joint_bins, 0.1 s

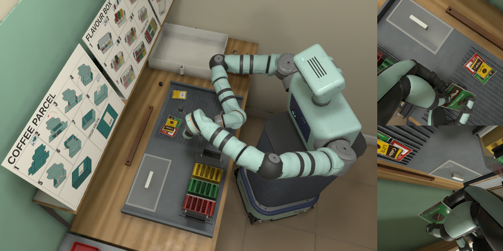R joints 88 46 -77 121 46 -122 5, 586 -111 203, 83 -51 22, 51 53 -68, 12, tips 13 24 105, 19 48 106, 1 51 105. L joints 119 32 -86 62 145 -88 131, 590 -72 230, -35 -70 -62, -51 -41 75, 0, tips 13 -33 104, 18 -45 105, 4 -46 105. Torso joints 153. Base. Camera 781 581 1343, -14 -50 -85, -97 23 2

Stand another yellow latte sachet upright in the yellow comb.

124 133 126 133 124 128 130 137 128 125 128 127 129 129 128 132 128 129 131 130 124 132 121 125 0 128 128 128 128 128 128 128 128 128 128 128 128 128
